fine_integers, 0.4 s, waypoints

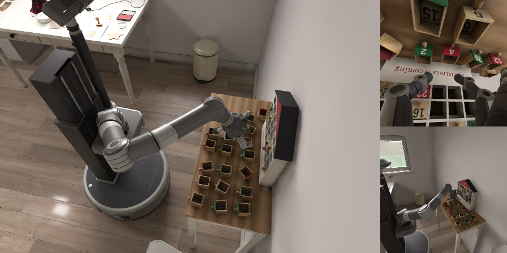R 739 49 96, 62 16 -77, -21 98 2, 51, tips 0 -38 176, 30 125 157, 0 36 178, -30 125 157. Base. Camera 627 -616 1050, -14 56 -81, 97 24 -1
73901,4899,9648,-2540,24339,1247,5072,0,-3819,17597,3034,12480,15656,0,3583,17836,-3034,12462,15699,0,0,0

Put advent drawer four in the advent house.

70994,6085,7049,-2244,24400,1403,5130,0,-3806,17605,3034,12490,15645,0,3601,17834,-3034,12449,15768,-6,0,-2
